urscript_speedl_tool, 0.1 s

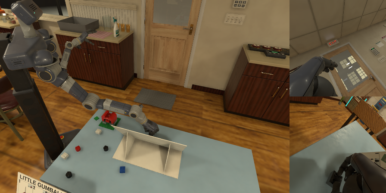R 70 919 760, 0 100 0, 99 0 -11, 7, tips 18 31 106, 18 62 108, 6 43 65, -10 41 58, -21 40 52. L -456 507 1523, 69 38 62, -28 93 -25, 96, tips 15 12 123, 21 -106 124, 4 -106 125, -13 -107 122, -28 -104 102. Base. Camera 955, 2 61 79, 100 -3 0

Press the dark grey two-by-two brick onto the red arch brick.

speedl(in_tool([0.059, -0.195, -0.082, -0.01, -0.01, -0.81]), a=5) # right
rq_move(255) # right
set_thumb([-0.006, 0.014, -0.008]) # right
set_index([0.000, -0.013, -0.013]) # right
set_middle([0.000, 0.000, 0.000]) # right
set_ring([0.000, 0.000, 0.000]) # right
set_little([0.000, 0.000, 0.000]) # right
speedl(in_tool([0.000, 0.000, 0.000, 0.00, 0.00, 0.00]), a=5) # left
rq_move(0) # left
set_thumb([0.000, 0.000, 0.000]) # left
set_index([0.000, 0.000, 0.000]) # left
set_middle([0.000, 0.000, 0.000]) # left
set_ring([0.000, 0.000, 0.000]) # left
set_little([0.000, 0.000, 0.000]) # left
set_base([0.000, 0.000, 0.00])
